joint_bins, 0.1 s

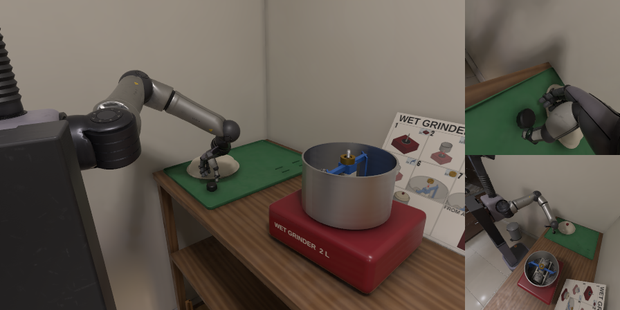R joints 104 9 -60 99 109 -82 -138, 400 -421 58, -1 0 -100, 90 43 -1, 54, tips 13 6 105, 18 72 105, 4 73 106, -11 73 102. Torso joints 820. Base. Camera -568 -209 532, 89 -27 -38, -31 -95 -6

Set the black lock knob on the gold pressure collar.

124 131 133 125 132 130 125 171 128 128 128 128 128 128 128 128 128 128 128 128 128 128 128 128
